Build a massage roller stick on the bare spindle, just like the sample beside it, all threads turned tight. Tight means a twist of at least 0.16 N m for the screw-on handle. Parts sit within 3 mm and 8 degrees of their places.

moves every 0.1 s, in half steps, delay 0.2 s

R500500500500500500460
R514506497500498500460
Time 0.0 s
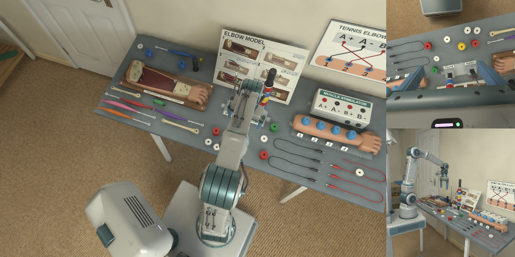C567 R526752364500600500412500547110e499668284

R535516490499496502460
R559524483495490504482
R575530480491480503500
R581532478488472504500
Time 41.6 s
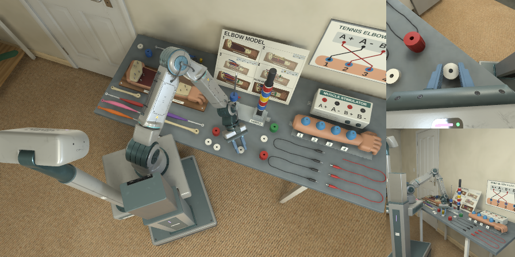C567 R529826357531571437411500455031e460714411

R455424566505496503500
R455424573503496502500
R457424574502496501500
R460426577501496503500
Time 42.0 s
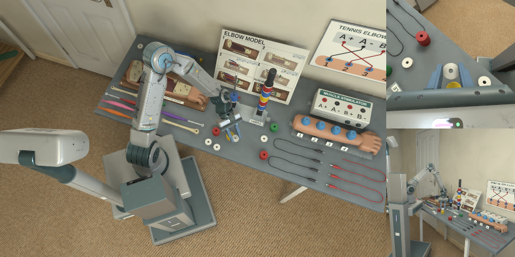C567 R521810369532574441412501453031e447697403

R462428578
R462428578500498500500
R462428578498496499500
R462428578498496499500
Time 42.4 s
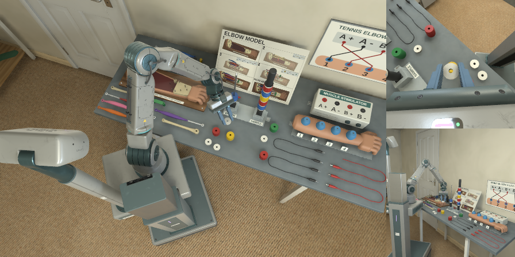C567 R512795385533575443413500450031e436687395

R466428578498496499500
R473426578498496499500
R489420576498494499500
R510416569498496499500
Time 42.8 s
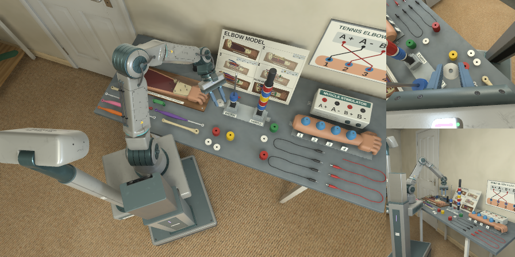C567 R504779401535575444415501448031e429682389

R534414558496496500500
R557416544494498498500
R565422535495498497500
R563432529
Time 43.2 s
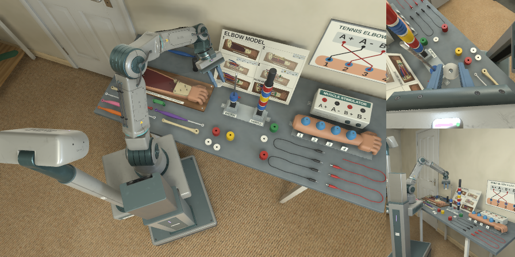C567 R505762416538574444417500445031e429682390

R544448521498498496500
R525468514
R509484508498500499500
R502492504
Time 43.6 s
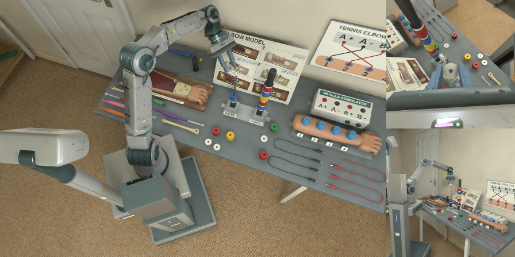C567 R517747422539572442417500444031e434686394

R501498503
hold
hold
hold
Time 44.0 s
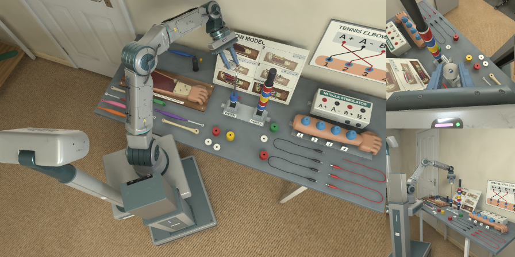C567 R518745424539571442417500444031e435687395

R508498488
R515496477
R520498470
R517500473
R513502480
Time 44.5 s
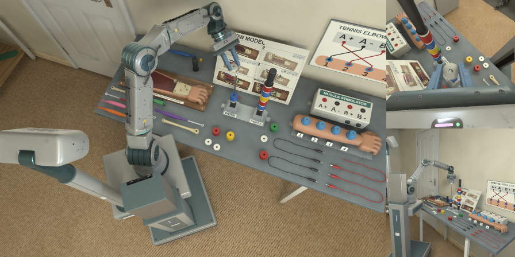C567 R520744421540571442417500444031e435686394

R509504487
R505506492e496500502
hold
R500506500
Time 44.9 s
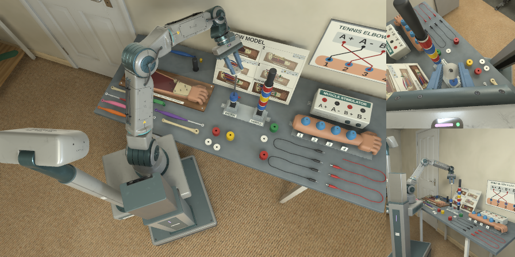C567 R523745417539571442417500444031e436685392

R500510500
R500512500
R500510500
R500506500
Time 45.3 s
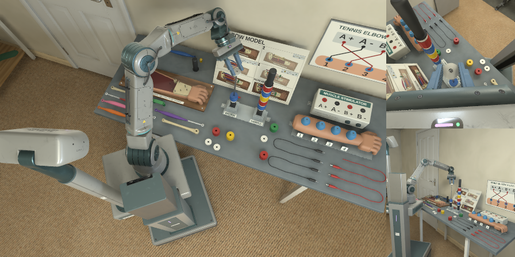C567 R523747416540571442417500444031e436685393

hold
hold
R498500499
R498502499502500501500
R501504498508500505500
